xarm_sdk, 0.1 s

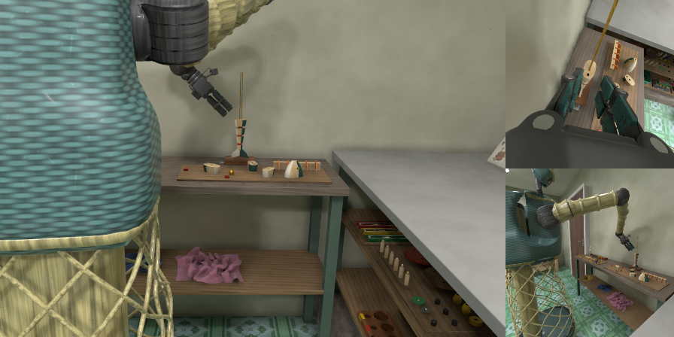R 849 -323 219, 2 -72 -70, -100 -3 -1, 32. Base. Camera -826 -316 463, 96 -7 -28, -6 -100 3
arm.set_servo_cartesian([848.9, -323.5, 219.0, -179.4, -45.7, -89.0])
arm.set_gripper_position(246)
base.move(0.0, 0.0, 0.0)

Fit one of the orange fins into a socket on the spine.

arm.set_servo_cartesian([820.6, -323.6, 217.9, -179.3, -45.4, -82.5])
arm.set_gripper_position(135)
